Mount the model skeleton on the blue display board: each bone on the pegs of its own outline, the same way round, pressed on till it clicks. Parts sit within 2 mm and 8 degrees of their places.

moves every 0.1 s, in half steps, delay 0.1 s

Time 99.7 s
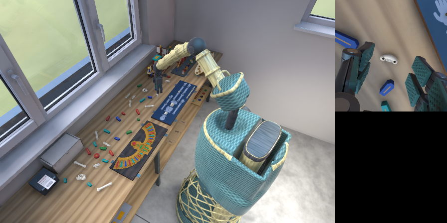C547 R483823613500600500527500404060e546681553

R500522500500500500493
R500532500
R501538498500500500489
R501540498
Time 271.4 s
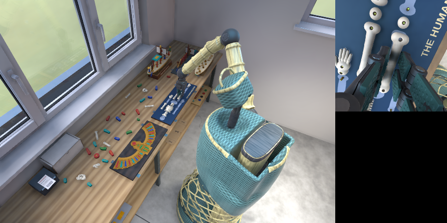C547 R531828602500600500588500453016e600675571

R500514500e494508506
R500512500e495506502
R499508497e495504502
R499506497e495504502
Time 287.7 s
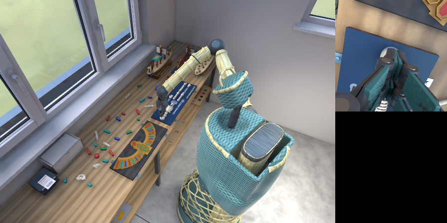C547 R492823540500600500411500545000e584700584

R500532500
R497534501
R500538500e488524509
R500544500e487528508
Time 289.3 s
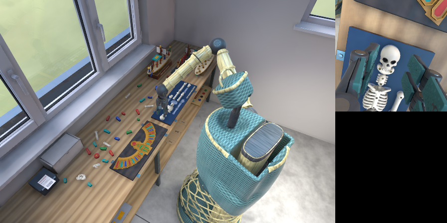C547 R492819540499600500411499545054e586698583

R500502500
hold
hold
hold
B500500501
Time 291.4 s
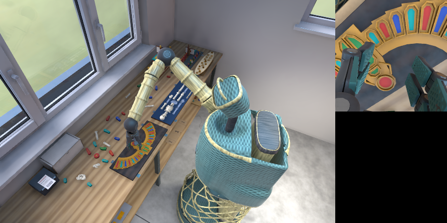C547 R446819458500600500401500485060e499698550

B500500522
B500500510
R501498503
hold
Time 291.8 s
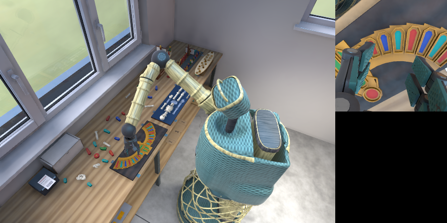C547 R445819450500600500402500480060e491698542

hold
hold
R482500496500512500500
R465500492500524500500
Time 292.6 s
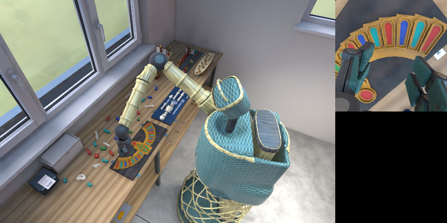C547 R434819448501600500400501505060e487698537

R441498486501538503500
R441500486500538500500
R443500486500538500500
R443500486499538502500e482508466
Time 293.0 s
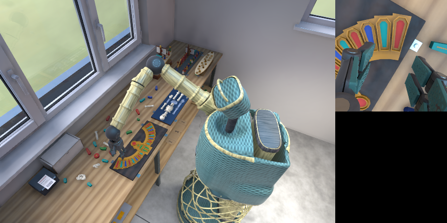C547 R421819445501600500406501533060e483699529

R442500484499536502500e480512465
R441500486500536500500e480512465
R441500486500536500500e482512462
R443500486499538502500e482512462
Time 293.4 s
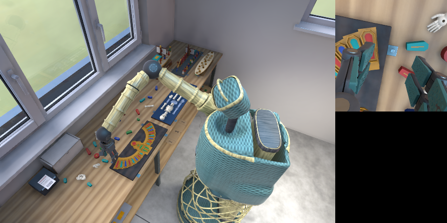C547 R408819442501600500419501558060e479702521

R443500486499538502500e482514462
R443500486500538500500e482514460
R443502486500536500500e481518457
R444502484501536503500e481520457
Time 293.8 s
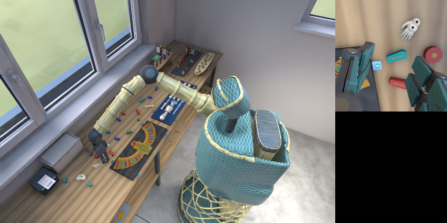C547 R396819439501600500439501579060e474705513

R448506486501536503500
R452512487500534500500
R462516493500524500500
R477516494499514502500
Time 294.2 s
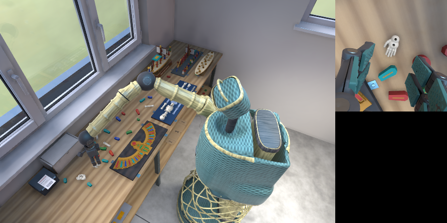C547 R384821436501600500461500592060e470710504

R491508497
hold
hold
R482510490500498500500
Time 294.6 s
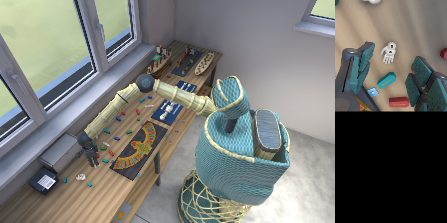C547 R382823436500600500464500593060e469713501

R466522482500496500472
R461536480500494500500
R466538483501494503467
R481538489
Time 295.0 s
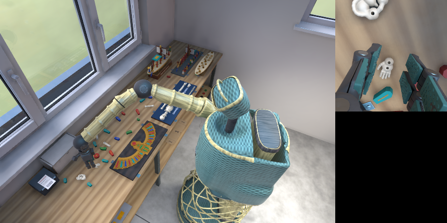C547 R375828433501600500461500592029e466719497

R495536496e491528497
R500530500500500500500
R501524503
R501514496
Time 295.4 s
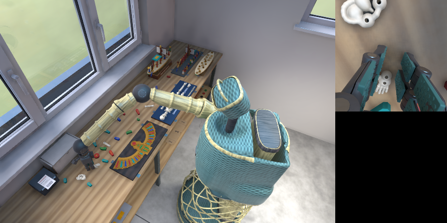C547 R374836432500600500461500592026e463726494

R501508496
hold
R500508500500500500490
R500508500500500500490
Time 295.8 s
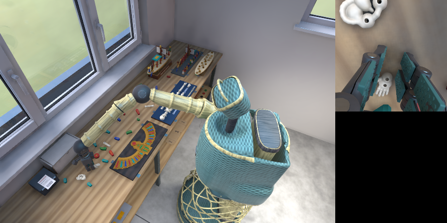C547 R374836432500600501460500592026e463727494

R500508500500500500490
R499506502499500502495
hold
R499506502500500500500
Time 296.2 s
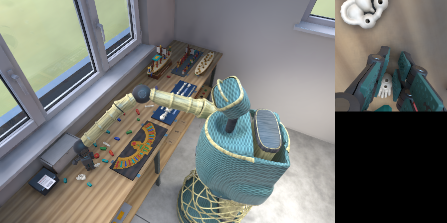C547 R374837431500600500460500592016e463727494

R499500502
R499486502
R499462502
R500434500
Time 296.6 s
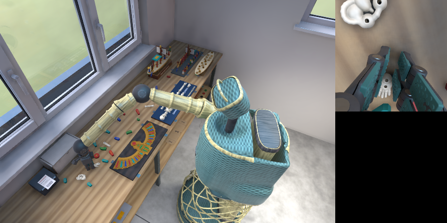C547 R374835432500600500460500592016e463726494

R503426499
R503434499e512468508
R501456498
R498480499
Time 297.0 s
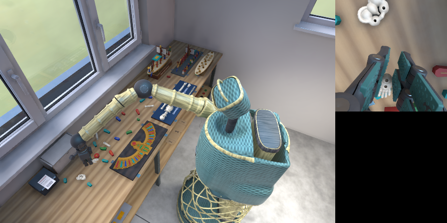C547 R374820432500600500460500592016e466718495

hold
R500500500
R501500503
B500500498
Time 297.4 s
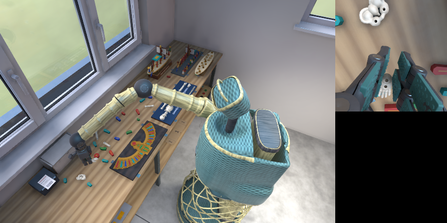C547 R374819432500600500460500592016e466717495

B500500489
B500500475
R501498504 B500500461
B500500450
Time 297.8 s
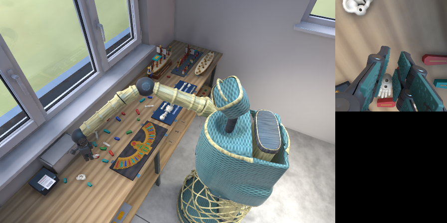C547 R374819443500600501465499594016e469717500

R501500503 B500500441
B500500434
R501500503 B500500428
B500500425
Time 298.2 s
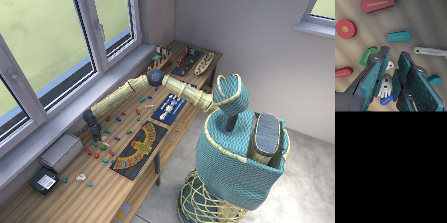C547 R381819484500600500483500599016e483717521

B500500424
B500500426
B500500430
B500500437
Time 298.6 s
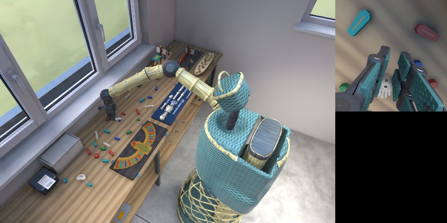C547 R400819531500600500505500600016e507717544

B500500445
B500500456
R499500497 B500500468
R498500495 B500500480
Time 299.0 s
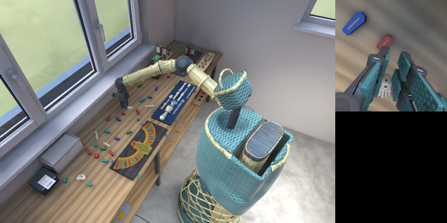C547 R418819560500600500521500598016e528717558

hold
R497498497
hold
hold
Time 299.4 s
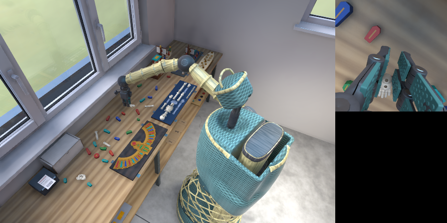C547 R420819564500600500523500597016e533717560

hold
R518500502500494500500
R540498506500488500500
R567496513499480502500
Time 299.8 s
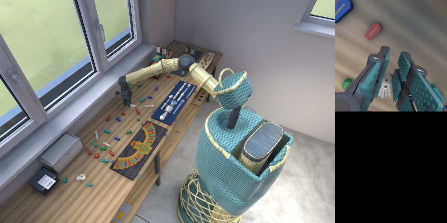C547 R423819564500600500520499598016e534716560

R589498517500474500500
R601500519500470500500e582466555
R604500518499470497500e587472554
R606498519499470497500e586474550
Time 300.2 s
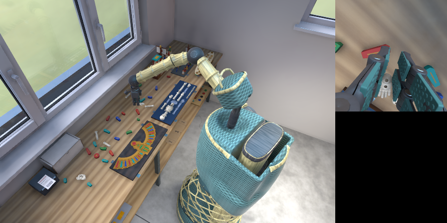C547 R442819567499600501500499600016e548708569

R606498519501468498500e588474546
R606500519501468498500
R607500521498468499500
R607500521498468499500
